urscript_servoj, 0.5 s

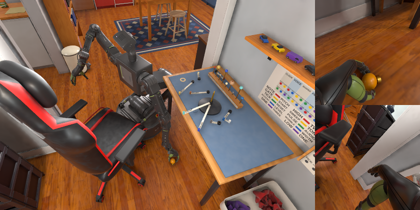R joints -1 120 8 136 83 -50 61, 380 -290 667, 0 0 -100, 100 0 0, 96, tips 15 -12 123, 21 106 124, 4 106 125, -13 107 122, -28 104 102. L joints -1 37 -75 30 21 -29 -155, 70 560 30, 38 18 -91, 78 -60 20, 47, tips 15 -15 124, 24 -78 125, 7 -78 125, -10 -40 66, -21 -39 59. Torso joints 16. Base. Camera 648 992 1604, -45 -50 -74, -74 67 -1
servoj([-0.0134, 2.0968, 0.1448, 2.3762, 1.4522, -0.8772, 1.0666]) # right
rq_move(0) # right
set_thumb([0.015, -0.012, 0.123]) # right
set_index([0.021, 0.106, 0.124]) # right
set_middle([0.004, 0.106, 0.125]) # right
set_ring([-0.013, 0.107, 0.122]) # right
set_little([-0.028, 0.104, 0.102]) # right
servoj([-0.0170, 0.6433, -1.3056, 0.5308, 0.3742, -0.4998, -2.7004]) # left
rq_move(129) # left
set_thumb([0.015, -0.015, 0.124]) # left
set_index([0.024, -0.078, 0.125]) # left
set_middle([0.007, -0.078, 0.125]) # left
set_ring([-0.010, -0.040, 0.066]) # left
set_little([-0.021, -0.039, 0.059]) # left
set_torso([0.016])
set_base([0.000, 0.000, 0.0000])

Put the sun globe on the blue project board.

servoj([-0.0183, 0.6467, -1.3054, 0.5371, 0.3715, -0.5020, -2.6967]) # left
rq_move(179) # left
set_thumb([0.016, -0.038, 0.119]) # left
set_index([0.023, -0.067, 0.123]) # left
set_middle([0.006, -0.067, 0.122]) # left
set_ring([-0.010, -0.040, 0.063]) # left
set_little([-0.021, -0.039, 0.056]) # left
set_base([0.000, 0.000, -0.0001])
